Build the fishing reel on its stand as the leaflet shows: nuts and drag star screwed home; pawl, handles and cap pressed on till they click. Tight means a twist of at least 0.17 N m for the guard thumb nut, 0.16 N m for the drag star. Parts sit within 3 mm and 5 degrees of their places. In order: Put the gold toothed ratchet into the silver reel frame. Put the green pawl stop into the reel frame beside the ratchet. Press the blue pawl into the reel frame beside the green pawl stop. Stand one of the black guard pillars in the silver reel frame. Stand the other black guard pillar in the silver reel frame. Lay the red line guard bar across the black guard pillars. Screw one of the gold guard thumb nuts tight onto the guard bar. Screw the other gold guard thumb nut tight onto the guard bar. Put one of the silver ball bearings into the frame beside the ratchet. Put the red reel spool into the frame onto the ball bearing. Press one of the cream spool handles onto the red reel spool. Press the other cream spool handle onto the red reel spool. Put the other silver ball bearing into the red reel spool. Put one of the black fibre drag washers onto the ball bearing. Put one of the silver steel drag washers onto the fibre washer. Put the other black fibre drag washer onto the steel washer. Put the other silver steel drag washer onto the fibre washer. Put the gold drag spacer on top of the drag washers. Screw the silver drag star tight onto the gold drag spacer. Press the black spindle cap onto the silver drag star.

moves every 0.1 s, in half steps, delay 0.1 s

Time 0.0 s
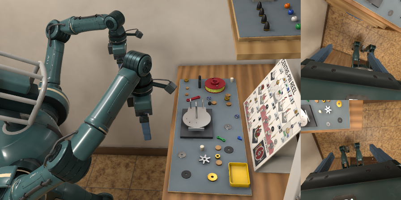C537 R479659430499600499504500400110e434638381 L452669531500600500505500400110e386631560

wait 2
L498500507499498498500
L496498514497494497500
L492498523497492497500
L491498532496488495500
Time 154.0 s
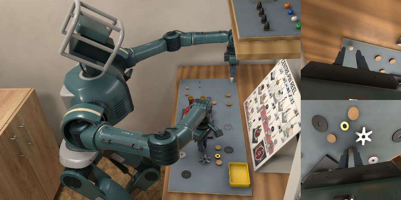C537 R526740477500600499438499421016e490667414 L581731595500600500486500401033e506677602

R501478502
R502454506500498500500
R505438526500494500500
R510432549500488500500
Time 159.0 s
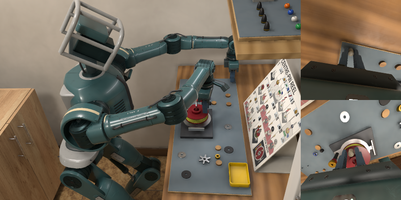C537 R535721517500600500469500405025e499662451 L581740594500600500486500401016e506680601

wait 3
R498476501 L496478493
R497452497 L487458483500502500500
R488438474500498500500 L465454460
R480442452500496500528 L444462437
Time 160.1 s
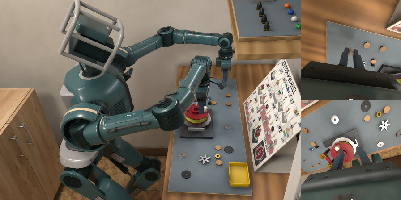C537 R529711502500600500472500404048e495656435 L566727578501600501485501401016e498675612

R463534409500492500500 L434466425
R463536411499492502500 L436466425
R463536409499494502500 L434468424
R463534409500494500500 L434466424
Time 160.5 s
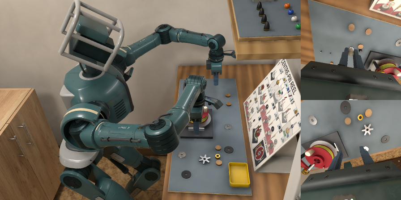C537 R520719479500600500479500402053e486660410 L550719560500600500486501401016e497671613

R463534411500494500500e444516423 L436466423e513478482
R463534411498494501500 L436466423e515474475
R466532412498494501500 L436466425
R466534414500494500500 L434466425
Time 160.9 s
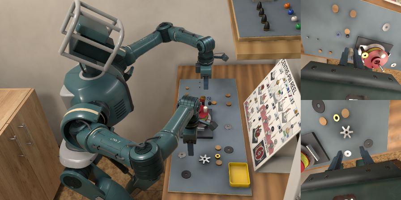C537 R513726462500600500483500402053e477662397 L538712545501600500486500401016e500668610

R472530433500496500500 L434466425
R481526458 L437470427
R492514481498498501500 L440492430
L447516439e519490457
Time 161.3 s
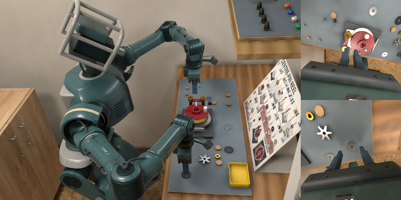C537 R506733447500600500486500401053e464668386 L522704527501600500486500401016e506662598

L468534461
R500500500 L488542487
L498530499
hold
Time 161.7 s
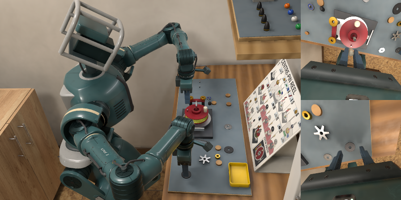C537 R506733447500600500486500401053e464668386 L515711520500600500486500401016e507664595

hold
hold
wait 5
L500502500
L500508500
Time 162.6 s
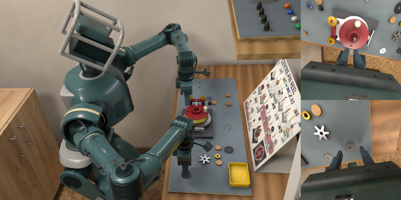C537 R506733447500600500486500401053e464668386 L515712520500600500486500401016e508664595

L500512500
L498512499
L498510499
L499510498
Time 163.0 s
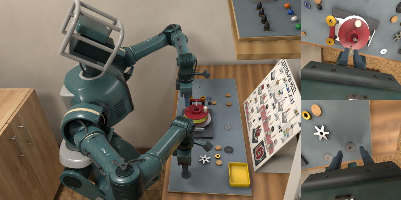C537 R506733447500600500486500401053e464668386 L515714520500600500486500401016e508665595

L499512498
L498512499
L498510501
L500510500
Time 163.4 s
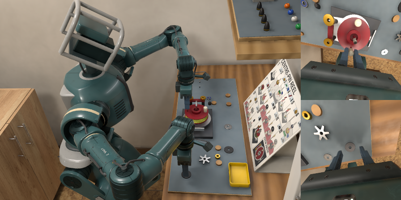C537 R506733447500600500486500401053e464668386 L515717519500600500485500401016e508667595

L500512500
L500512500
L500512500
L500512500
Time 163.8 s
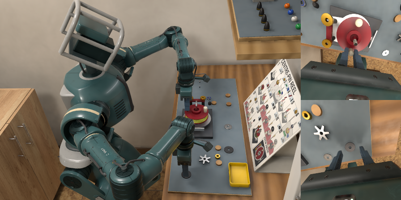C537 R506733447500600500486500401053e464668386 L515719519500600500485500401016e508668595

L500510500
L500510500
L500508500
hold
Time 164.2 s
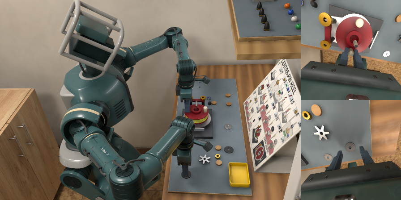C537 R506733447500600500486500401053e464668386 L515721519500600500485500401016e508669595

L501506502
hold
L501506502501500502515
L501504502501500502509
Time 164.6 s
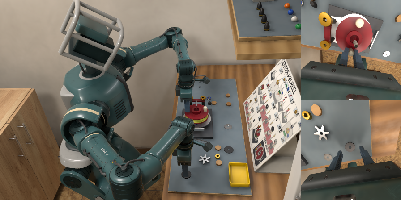C537 R506733447500600500486500401053e464668386 L515721519500600499485499401016e508669595

L501500502
L500496500
hold
hold
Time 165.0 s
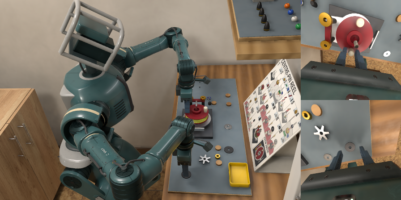C537 R506733447500600500486500401053e464668386 L515721519500600500485500401025e508669595

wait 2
L500476500
L503452503
L513436517500502500500
L525436536500504500513
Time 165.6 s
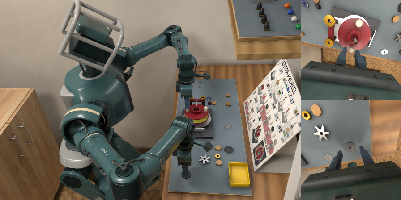C537 R506733446500600500486500401053e464668386 L516714520500600500485500401025e508667595

L540466557500508500500e477490542
L552500572500510500500e473508552
L557518579500508500500e471516552
L557522579502508499500
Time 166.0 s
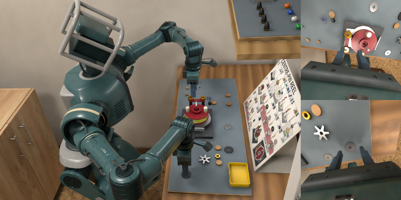C537 R507733447500600500486500401053e464668386 L527710536500600499479499402038e501666607

L557522579502510499500
L557524579500510500500
L556528577499508498500
L552536572501508498500
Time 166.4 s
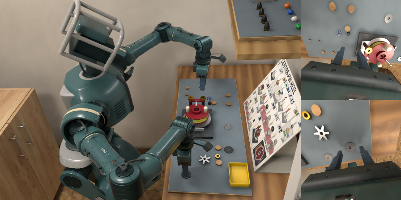C537 R506733447500600500486500401053e464668386 L539715553499600499472499404038e496671615

L542556557502506499500
L527574536500504500500e493524510
L514568519e494520508
L504550505e499516502
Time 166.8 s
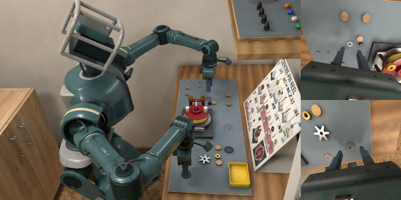C537 R507733447500600500486500401053e464668386 L546729562499600500468499405038e494676618

L500528500e500510500
Le500502500
hold
hold
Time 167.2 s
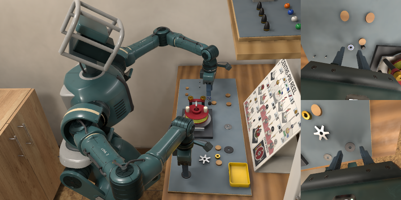C537 R506733447500600500486500401053e464668386 L546732562500600500468500405038e494677618

hold
L498518501
L498534501
L498538501
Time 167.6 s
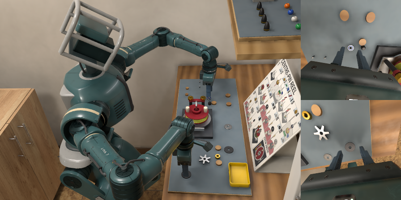C537 R506733447500600500486500401053e464668386 L546736562500600500468500405038e494678618

L498534501
L498522501
L500510500502498499475
hold
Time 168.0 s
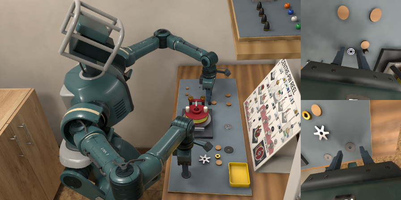C537 R506733447500600500486500401053e464668386 L545741562500600500469500405034e494680618

L500500500500502500500
L500500500
hold
hold
L500476500
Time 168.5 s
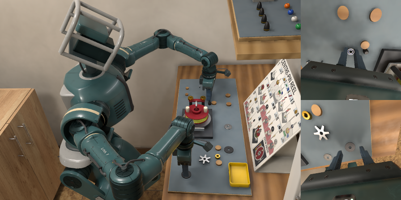C537 R506733447500600500486500401053e464668386 L545741562500600500468500405021e494680618

L499446498500500500490
L494420487
L488408474e506462492
L477418450
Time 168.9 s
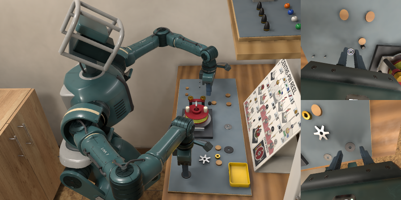C537 R506733447500600500486500401053e464668386 L545730561500600500468500405021e494677618

L467434429
L461450418
L460456412
L459458410e530468447
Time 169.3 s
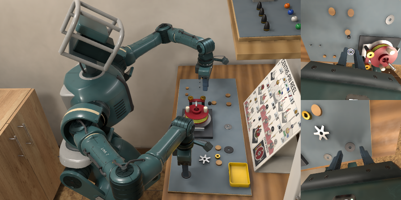C537 R506733447500600499486500401053e464668386 L537714544500600501469501405021e501669608

L460456412
L460456412
L461462416
L471488438
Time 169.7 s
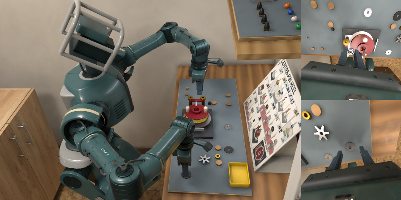C537 R506733447500600499486500401053e464668386 L529705527500600501469501405021e506663598

L483512463
L494516485
hold
L500502500
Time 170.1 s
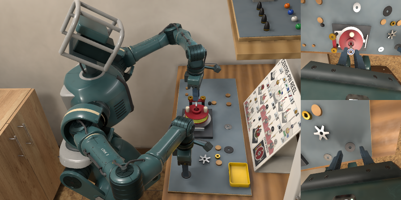C537 R506733447500600500486500401053e464668386 L525705518500600500469500405021e509662591

hold
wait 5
L500502500
L500506500
L500510500
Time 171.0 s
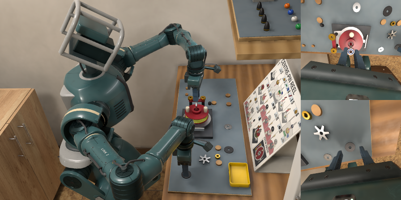C537 R506733447500600500486500401053e464668386 L525706518500600500469500405021e509663591

L500512500
L500512500
L500512500
L500510500
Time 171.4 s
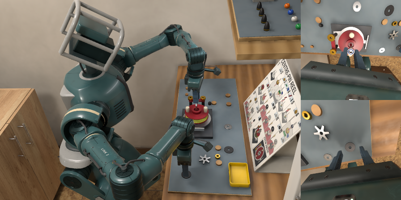C537 R506733447500600500486500401053e464668386 L525708518500600500469500405021e509664591

hold
hold
R501518502 L502516499
R501536504 L502532499
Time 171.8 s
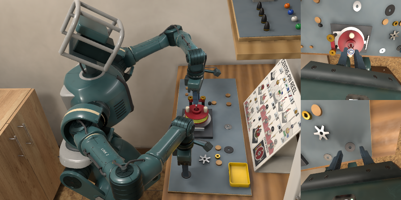C537 R506734447500600499486499401053e465669386 L525711518500600500469500405021e509665592

R499540504 L500540500
R499534502 L500538500
R501522502e505502503 L501530502
R500510500500498500475 L501518502500500500515
